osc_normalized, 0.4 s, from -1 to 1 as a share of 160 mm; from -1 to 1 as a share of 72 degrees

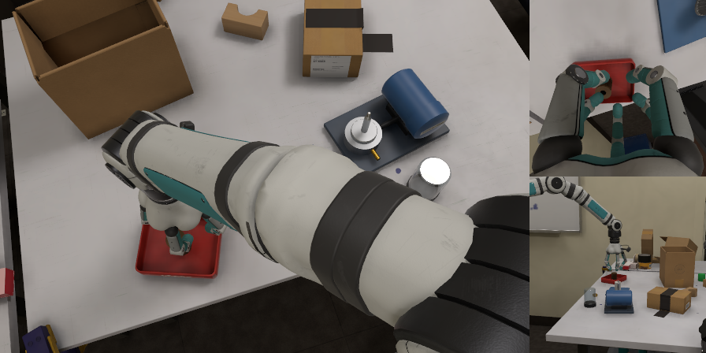R 653 343 96, 0 0 -100, -100 -10 0, 51, tips 0 -34 147, 32 -10 146, 19 27 146, -20 27 146, -31 -10 147. Camera 386 280 791, 38 -10 -92, -39 -92 -6

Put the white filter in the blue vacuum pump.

[0.095, -0.545, 0.070, 0.002, 0.004, -0.094, 0.32, 0.000, 0.000, 0.000, 0.000, 0.000, 0.000, 0.000, 0.000, 0.000, 0.000, 0.000, 0.000, 0.000, 0.000, 0.000]
